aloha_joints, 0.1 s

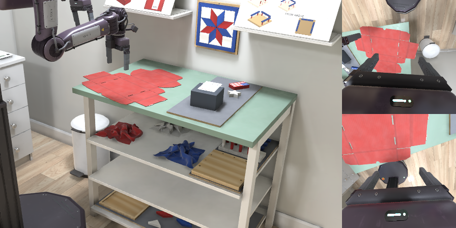R joints -4 -5 -6 106 -23 -104 28, 420 -140 175, 0 0 -100, 0 -100 0, 110. L joints 99 42 -111 117 -65 -4 -15, 429 120 292, 10 -12 -99, -3 99 -13, 110. Torso joints 943. Base. Camera -592 -1503 730, 64 64 -42, 72 -69 4
[1.734, 0.733, -1.943, 2.034, -1.133, -0.069, -0.267, 1.00, -0.064, -0.086, -0.102, 1.849, -0.395, -1.812, 0.481, 1.00, 0.943, 0.000, 0.000, 0.000]

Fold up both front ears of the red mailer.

[1.804, 0.759, -2.015, 2.042, -1.130, 0.006, -0.303, 1.00, -0.064, -0.082, -0.103, 1.843, -0.395, -1.803, 0.483, 1.00, 0.946, 0.000, 0.000, 0.000]
